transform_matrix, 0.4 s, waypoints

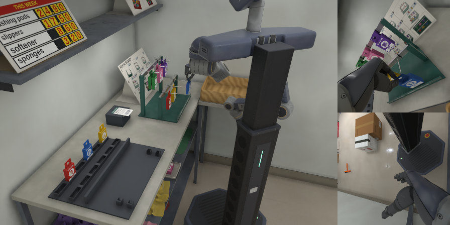R 147 -229 -22, -10 -90 -43, -49 42 -76, 96, tips 15 -12 123, 21 106 124, 4 106 125, -13 107 122, -28 104 102. L 577 23 186, -14 26 -96, -57 -81 -14, 0, tips 16 -39 124, 17 -52 125, 7 -45 63, -10 -43 56, -22 -42 51. Base. Camera -965 815 944, 79 -33 -51, -38 -92 1
right matrix: -0.863 -0.495 -0.101 0.147 -0.137 0.422 -0.896 -0.229 0.486 -0.760 -0.432 -0.022; gripper: 0.096; thumb: 0.015 -0.012 0.123; index: 0.021 0.106 0.124; middle: 0.004 0.106 0.125; ring: -0.013 0.107 0.122; little: -0.028 0.104 0.102
left matrix: 0.810 -0.571 -0.136 0.577 -0.527 -0.809 0.261 0.023 -0.259 -0.140 -0.956 0.186; gripper: 0.000; thumb: 0.016 -0.039 0.124; index: 0.017 -0.052 0.125; middle: 0.007 -0.045 0.063; ring: -0.010 -0.043 0.056; little: -0.022 -0.042 0.051
base: 0.000 0.000 0.000

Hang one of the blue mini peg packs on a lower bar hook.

right matrix: -0.863 -0.495 -0.101 0.147 -0.136 0.421 -0.897 -0.229 0.486 -0.760 -0.430 -0.022
left matrix: 0.809 -0.572 -0.132 0.579 -0.529 -0.808 0.259 0.026 -0.255 -0.140 -0.957 0.180; thumb: 0.016 -0.048 0.121; index: 0.017 -0.043 0.122; ring: -0.010 -0.042 0.056; little: -0.021 -0.042 0.051
